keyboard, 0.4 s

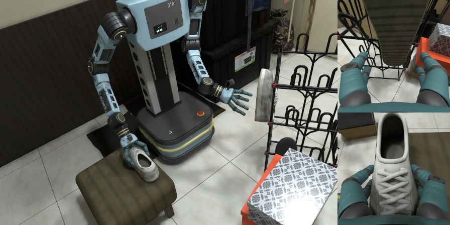R -306 902 805, 39 74 -55, -81 0 -58, 69, tips 19 -45 131, 19 40 131, -19 51 131, -19 -50 131. L 256 785 979, 84 39 -37, -37 -8 -92, 108, tips 19 62 131, 19 -62 132, -19 -62 131, -19 62 131. Camera 1260, -11 62 78, 99 17 0

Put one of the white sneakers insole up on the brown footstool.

R> f10 x14
